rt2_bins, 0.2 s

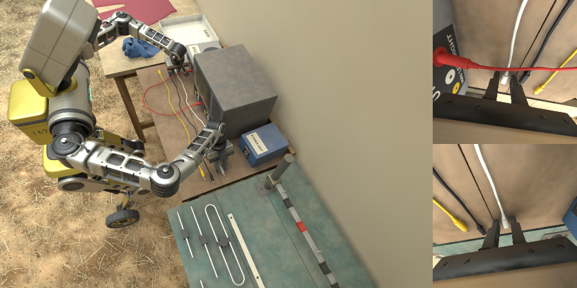R 529 -302 815, 6 -43 -90, 99 14 0, 22. L 473 325 816, -4 42 -90, -100 -8 0, 22. Base. Camera 315 -667 1732, 22 46 -86, 95 -31 7

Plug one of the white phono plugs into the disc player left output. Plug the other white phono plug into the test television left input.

0 128 128 127 128 128 128 203 128 128 127 128 128 128 203 128 128 128
